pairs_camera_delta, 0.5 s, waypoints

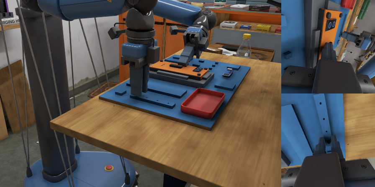R -4 -12 671, -2 91 40, -50 34 -80, 18. L 135 -99 836, -45 74 -50, -23 -64 -74, 0. Base. Camera 296, 2 -91 -40

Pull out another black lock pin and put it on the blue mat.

R: position x=+21 y=-60 z=+39 rotation rx=-0.3 ry=+0.6 rz=-0.1 | L: position x=-1 y=+7 z=+3 rotation rx=+1.1 ry=+0.0 rz=-0.3 grip=+1 | base forward=+0 left=+0 turn_left=+0.0
